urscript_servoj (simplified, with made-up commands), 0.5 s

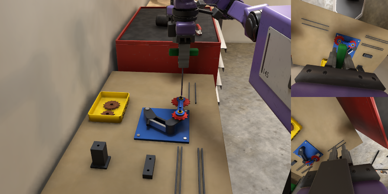R joints 170 94 38 131 -11 -150 143, 333 -350 186, 0 0 -100, -61 -79 0, 17. L joints 151 -10 61 89 2 -83 85, 352 -123 193, 0 1 -100, 10 100 1, 21. Torso joints 691. Base. Camera 479 593 506, -2 -86 -51, -100 4 -3
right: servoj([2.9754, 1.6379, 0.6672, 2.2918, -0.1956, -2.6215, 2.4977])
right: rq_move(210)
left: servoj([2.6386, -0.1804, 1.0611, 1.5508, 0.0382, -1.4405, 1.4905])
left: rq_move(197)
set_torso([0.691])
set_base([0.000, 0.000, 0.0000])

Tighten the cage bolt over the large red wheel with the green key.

right: servoj([2.9747, 1.6402, 0.6677, 2.2931, -0.1954, -2.6234, 2.4994])
left: servoj([2.7115, -0.2282, 0.9946, 1.5458, 0.1487, -1.4088, 2.5357])
left: rq_move(255)
set_base([0.000, 0.000, -0.0002])
